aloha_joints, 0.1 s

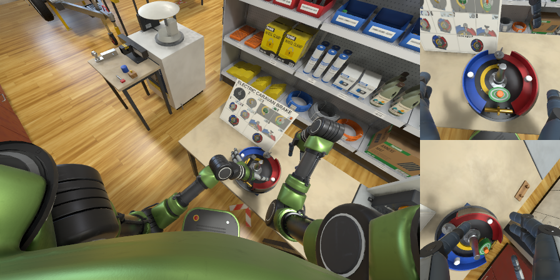R joints 20 7 120 10 -110 153, 422 -357 1034, -35 -8 -93, -91 -19 36, 67, tips 0 -43 146, 12 42 147, -12 42 146. L joints -47 -9 119 34 -65 81, 387 -154 1007, 60 -40 -70, -59 -81 -5, 126, tips 0 100 129, 12 -98 132, -12 -99 131. Torso joints 719. Base. Camera 99 7 1708, 49 6 -87, 12 -99 0
[-0.819, -0.159, 2.080, 0.587, -1.136, 1.406, 1.00, 0.000, 0.100, 0.129, 0.012, -0.098, 0.132, -0.012, -0.099, 0.131, 0.354, 0.119, 2.098, 0.180, -1.927, 2.668, 0.53, 0.000, -0.043, 0.146, 0.012, 0.042, 0.147, -0.012, 0.042, 0.146, 0.719, 0.000, 0.000, 0.000]

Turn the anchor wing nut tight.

done
